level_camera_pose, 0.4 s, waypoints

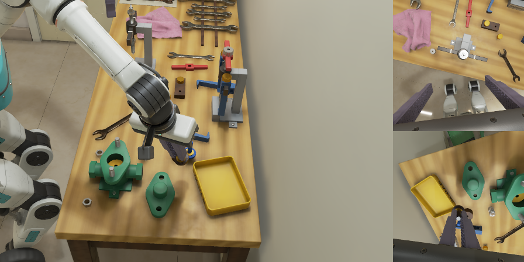R 10 735 615, 23 93 29, -92 11 39, 11. L -216 626 1076, 0 100 0, 37 0 -93, 128. Base. Camera 863, 5 73 68, 100 -7 0
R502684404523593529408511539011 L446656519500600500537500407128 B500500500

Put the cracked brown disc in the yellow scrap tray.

R522691402540580545413517546007
